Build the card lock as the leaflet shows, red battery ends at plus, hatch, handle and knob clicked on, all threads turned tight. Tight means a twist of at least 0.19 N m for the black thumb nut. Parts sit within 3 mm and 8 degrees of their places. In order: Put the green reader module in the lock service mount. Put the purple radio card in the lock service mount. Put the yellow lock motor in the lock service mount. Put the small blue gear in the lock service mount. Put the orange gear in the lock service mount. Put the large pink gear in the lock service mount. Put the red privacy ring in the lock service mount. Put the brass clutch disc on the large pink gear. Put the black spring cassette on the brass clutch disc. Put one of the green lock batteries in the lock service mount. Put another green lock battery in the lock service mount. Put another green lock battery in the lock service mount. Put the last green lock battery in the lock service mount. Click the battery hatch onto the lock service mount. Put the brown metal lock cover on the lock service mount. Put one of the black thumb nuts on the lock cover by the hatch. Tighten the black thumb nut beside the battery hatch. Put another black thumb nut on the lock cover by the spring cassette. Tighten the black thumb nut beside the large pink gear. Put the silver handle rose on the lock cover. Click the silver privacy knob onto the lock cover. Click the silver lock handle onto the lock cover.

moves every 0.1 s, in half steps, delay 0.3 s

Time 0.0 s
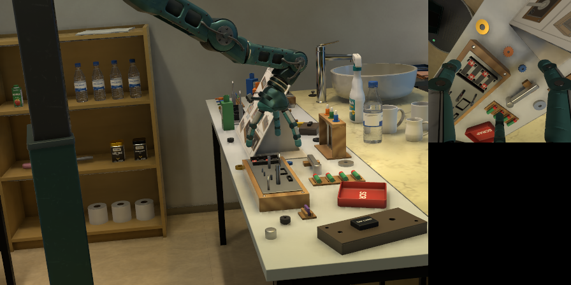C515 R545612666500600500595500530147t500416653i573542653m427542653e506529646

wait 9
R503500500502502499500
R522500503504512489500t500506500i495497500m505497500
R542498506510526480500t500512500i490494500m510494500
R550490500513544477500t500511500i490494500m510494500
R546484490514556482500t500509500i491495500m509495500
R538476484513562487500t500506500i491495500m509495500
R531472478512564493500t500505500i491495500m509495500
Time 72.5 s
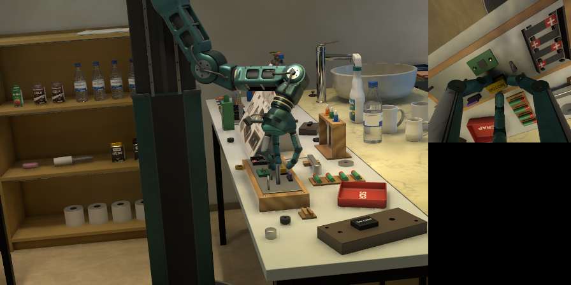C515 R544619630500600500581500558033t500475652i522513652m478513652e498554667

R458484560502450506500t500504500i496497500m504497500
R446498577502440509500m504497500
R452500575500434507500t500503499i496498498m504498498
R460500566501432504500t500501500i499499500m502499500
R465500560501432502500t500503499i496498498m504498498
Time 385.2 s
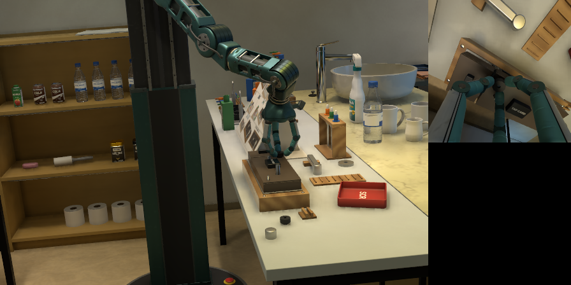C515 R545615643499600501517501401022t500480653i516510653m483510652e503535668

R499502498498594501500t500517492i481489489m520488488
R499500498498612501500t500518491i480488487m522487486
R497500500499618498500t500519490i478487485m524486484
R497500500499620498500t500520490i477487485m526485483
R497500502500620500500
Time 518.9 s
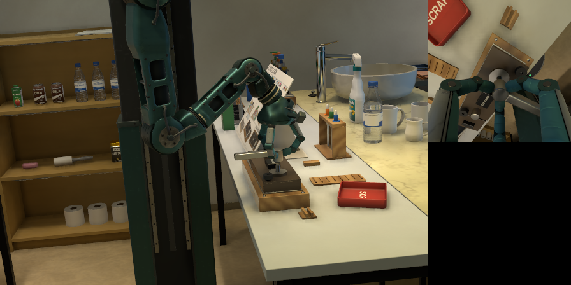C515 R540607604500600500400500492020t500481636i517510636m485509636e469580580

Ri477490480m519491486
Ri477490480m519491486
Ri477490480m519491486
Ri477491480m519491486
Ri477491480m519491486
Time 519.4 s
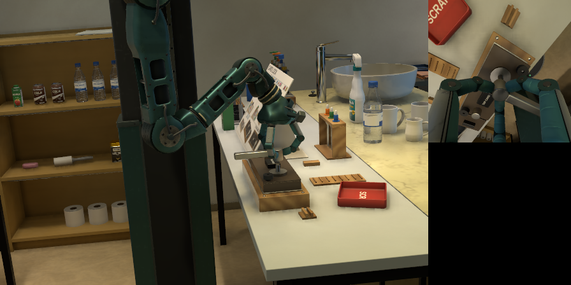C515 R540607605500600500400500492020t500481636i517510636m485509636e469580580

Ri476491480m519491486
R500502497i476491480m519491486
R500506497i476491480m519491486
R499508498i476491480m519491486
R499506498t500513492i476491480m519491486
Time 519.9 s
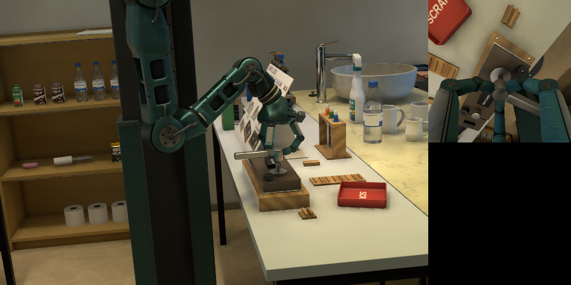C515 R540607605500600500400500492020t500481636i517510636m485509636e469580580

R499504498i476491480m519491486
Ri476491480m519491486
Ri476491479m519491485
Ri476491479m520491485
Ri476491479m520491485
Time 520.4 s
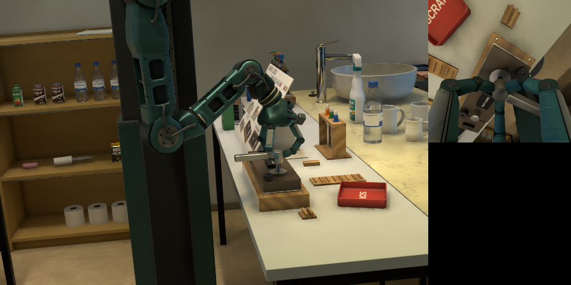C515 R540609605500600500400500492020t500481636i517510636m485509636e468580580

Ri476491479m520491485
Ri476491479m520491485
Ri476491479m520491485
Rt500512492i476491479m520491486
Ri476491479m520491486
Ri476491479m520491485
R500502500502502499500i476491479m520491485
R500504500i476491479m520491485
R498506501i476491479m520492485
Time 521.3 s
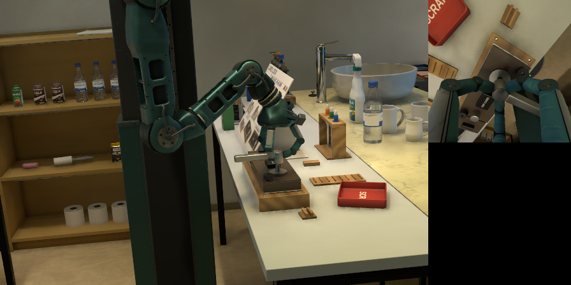C515 R540609605500600500400500492020t500481636i517510636m485509636e468580580

R498506501i476491479m520492485
R498508501i476491479m520491485
R500508500i476491479m520491485
R500510500i476491479m520492485
R500510500i476491478m520492485
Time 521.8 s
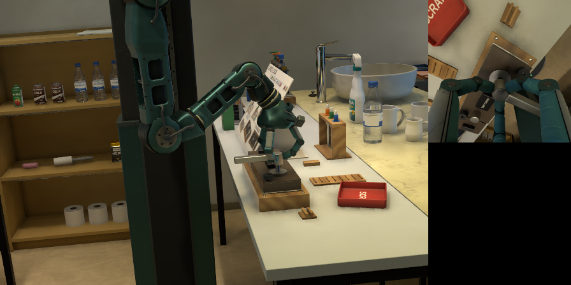C515 R540610605500600500400500493020t500481636i517510636m485509636e467580579

R500510500i476491478m520492485
R500510500i476491478m520492485
R500510500i476491479m520492486
R500508500i476491479m520492486
R500508500i476491479m520492486
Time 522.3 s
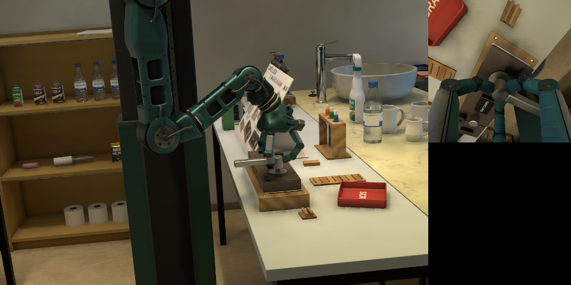C515 R540613605500600500400500493020t500481636i517510636m485509636e466580579

R500510500i476491479m520492486
R500508500i476491479m520492486
Ri476491479m519492487
R500506500500500500500i476491479m519493487
Ri475491479m519493487
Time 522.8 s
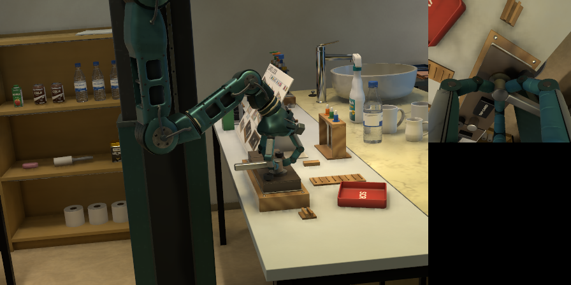C515 R539615605500600500400500493020t500481636i517510636m485509636e465580578

Ri475491479m519492487
R500508500t500511493i475491479m519493487
R500514500i475491479m519493487
R500518500i476492479m519493487
R500522500i476492479m519493487
R500522500i476492480m519493488
R502522499t500513492i480488486m519489486
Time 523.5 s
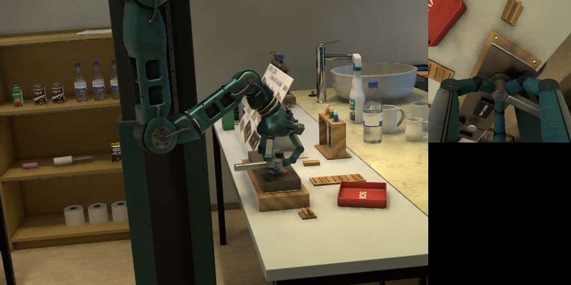C515 R540615605501600500400501493020t500482635i517510635m485509635e465580578

R502520499
hold
hold
R502512499
R502506499
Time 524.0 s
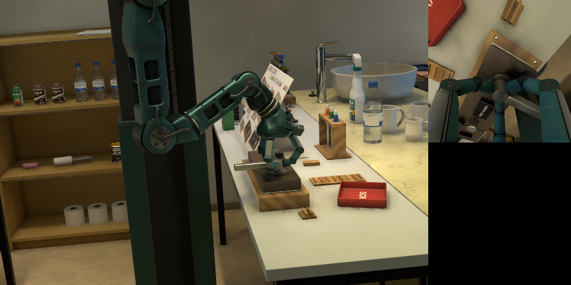C515 R539616605502600501400502493020t500482634i517510634m485509634e465580578

R502500499
R500494500
R500494500
hold
Rt500513490i480488484m519489484
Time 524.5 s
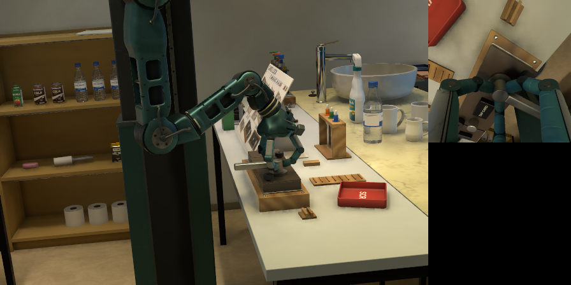C515 R540615605500600500400501493020t500482635i517510635m485509635e465580578

hold
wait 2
R500500500t500510493i484491488m515491488
Rt500504498i494497497m506497497
Rt500499500i500500501m500500501
Rt500498500i501501500m499501500
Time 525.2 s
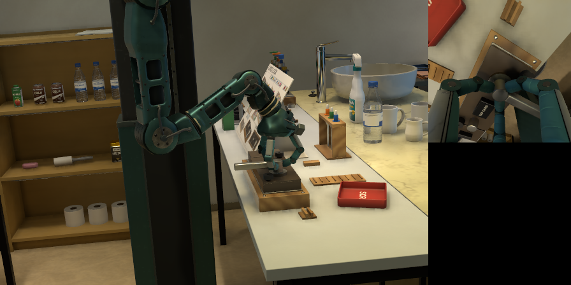C515 R540615605500600500400500493020t500482635i517510636m485509636e465580578

Rt500498500i501501500m498501500
Rt500498499i501501499m498501499
Rt500497499i503501499m497502499
Rm498501500
Rt500498500m498501500
Rt500499501i500500501
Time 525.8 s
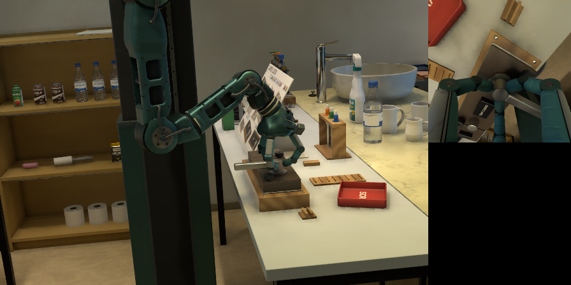C515 R540615605501600500400501493025t500479636i519511636m483510636e465580578

Rm498501501
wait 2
R500478500
R500456503t500498500i502501500m498501500
R500438510t500492500i507504500m493504500
R499430521t500489506i512507507m488507507
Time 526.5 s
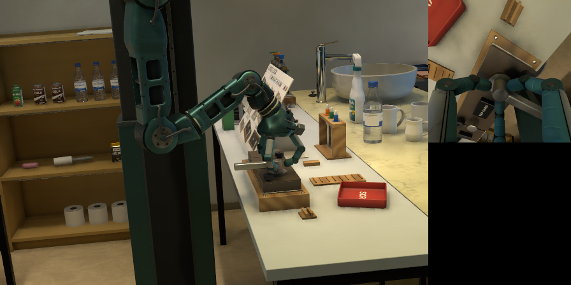C515 R539615605500600500400500493031t500476636i521512637m479512637e465580578

R497418535t500485514i515509515m485508515
R497410545t500484514i513508513m487508513
R496406551t500484509i514508508m486508508
R499408551
R509418548502498496500
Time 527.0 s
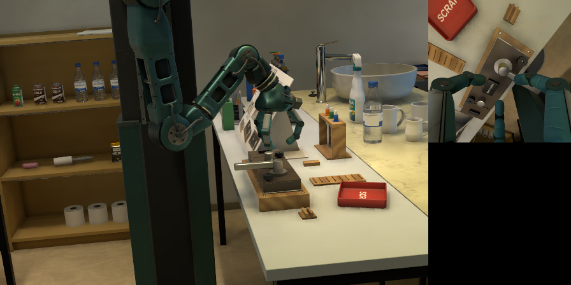C515 R539597610501600500400501493063t500461647i535520648m465520648e473580582

R519432541503496490500t500497500
R520452530503496488500t500498500
R515468519503498490500
R509480511502500493500
R506488508
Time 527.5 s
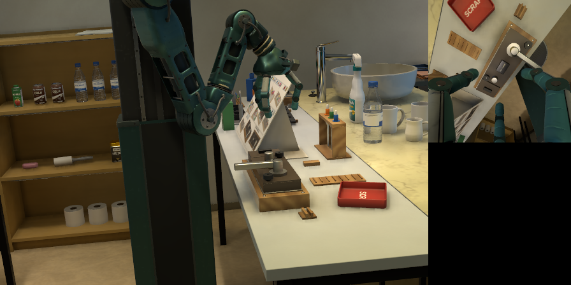C515 R542577622506600502401506491088t500448652i546526652m454526652e490575596

hold
hold
hold
hold
hold
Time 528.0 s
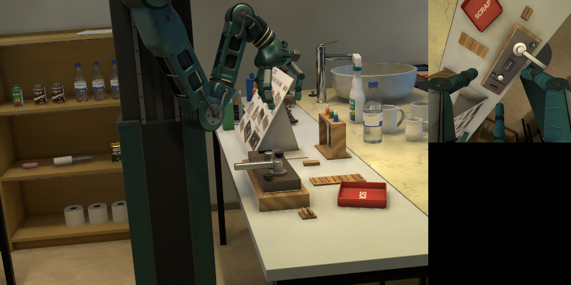C515 R544573625510599503401510491089t500447652i546526652m454527652e493573600

hold
R500498500
hold
hold
hold
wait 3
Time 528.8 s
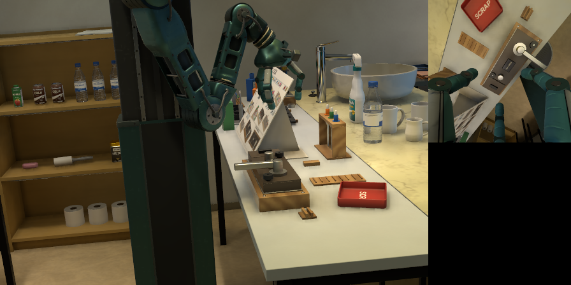C515 R544573625510599503401510491089t500447652i546526652m454527652e493573600

hold
hold
hold
hold
hold
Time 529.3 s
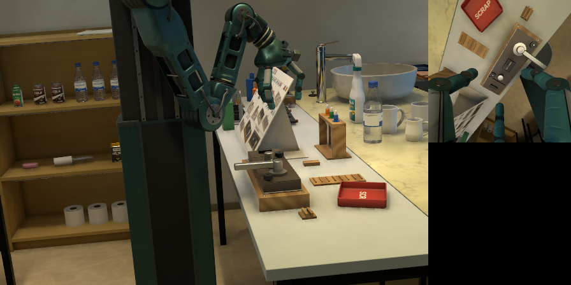C515 R544573625510599503401510491089t500447652i546526652m454527652e493573600

done
